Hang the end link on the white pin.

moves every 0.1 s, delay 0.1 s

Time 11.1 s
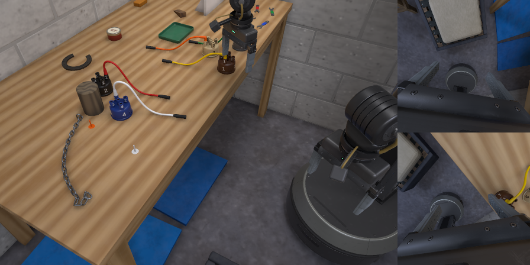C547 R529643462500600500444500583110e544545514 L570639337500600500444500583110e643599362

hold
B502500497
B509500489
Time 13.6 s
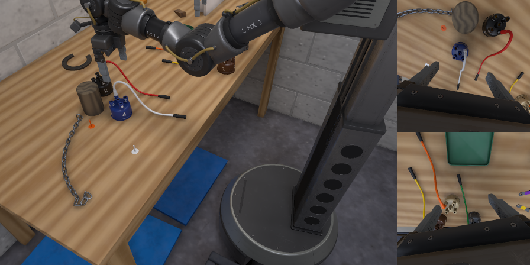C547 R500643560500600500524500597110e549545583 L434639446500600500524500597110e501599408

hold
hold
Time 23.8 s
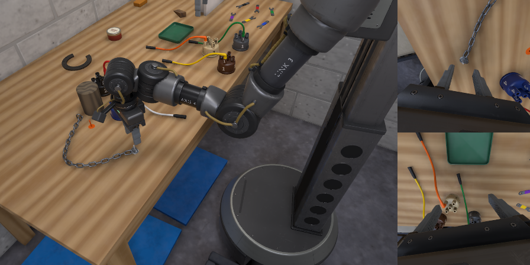C547 R501643560500600500525500597110e549545583 L450664400499600500442500582044e522621379

L501487501
L500494500
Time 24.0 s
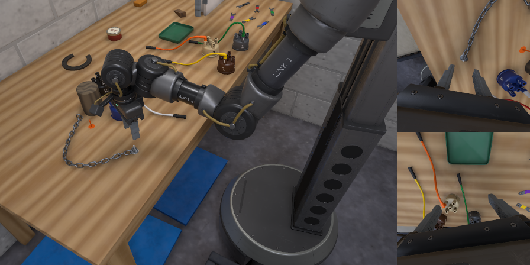C547 R501643560500600500525500597110e549545583 L450660401499600500442500582044e522621378

hold
hold
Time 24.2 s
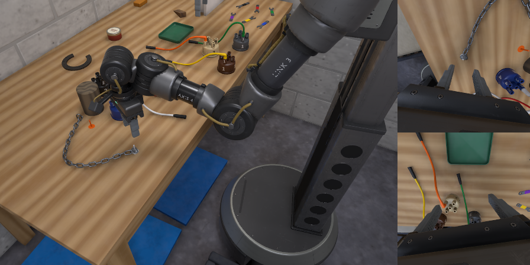C547 R501643560500600500525500597110e549545583 L450659401500600500442500582044e521621378

hold
hold
hold
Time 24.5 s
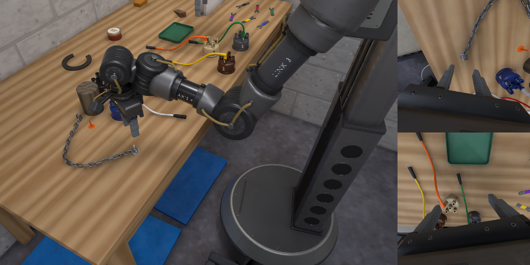C547 R501643560500600500525500597110e549545583 L450659401500600500442500582044e521621378

L499500500
hold
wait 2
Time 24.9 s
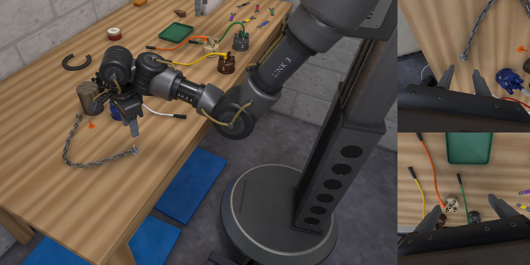C547 R501643560500600500525500597110e549545583 L450659401500600500442500582044e521621378

hold
hold
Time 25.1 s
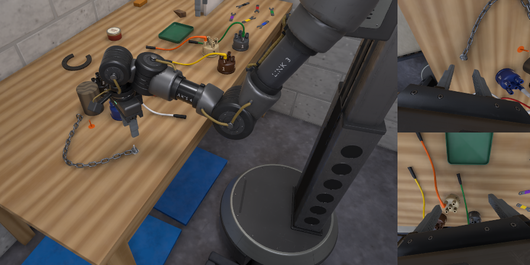C547 R501643560500600500525500597110e549545583 L450659401500600500442500582044e521621378

hold
hold
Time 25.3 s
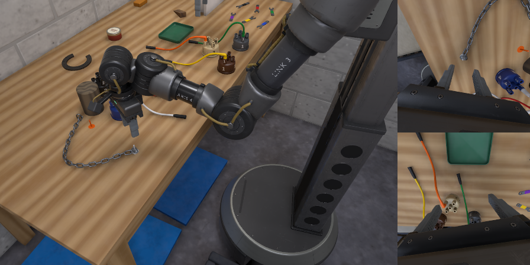C547 R501643560500600500525500597110e549545583 L450659401500600500442500582044e521621378

hold
hold
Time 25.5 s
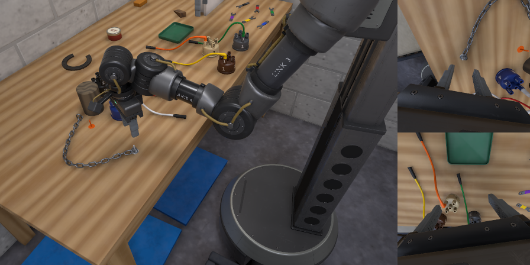C547 R501643560500600500525500597110e549545583 L450659401500600500442500582044e521621378

hold
hold
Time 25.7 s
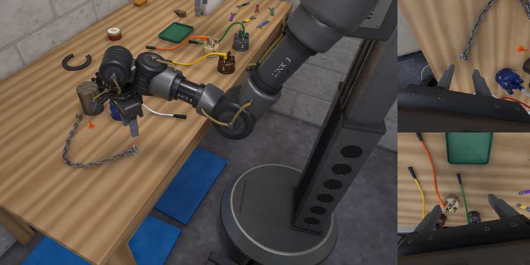C547 R501643560500600500525500597110e549545583 L450659401500600500442500582044e521621378

done
